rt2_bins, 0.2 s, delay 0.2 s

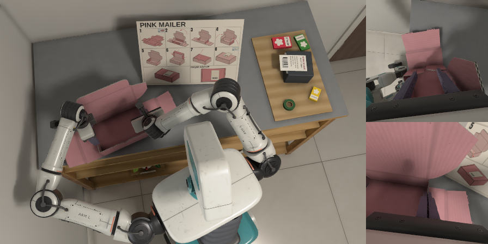R 486 43 36, 62 -2 -79, -4 -100 0, 2. L 474 268 77, -1 0 -100, 100 -4 -1, 66. Base. Camera -39 131 1373, 28 -15 -95, -47 -88 0

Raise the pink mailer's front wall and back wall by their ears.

0 128 128 130 128 129 128 196 128 128 128 128 128 128 124 128 128 128
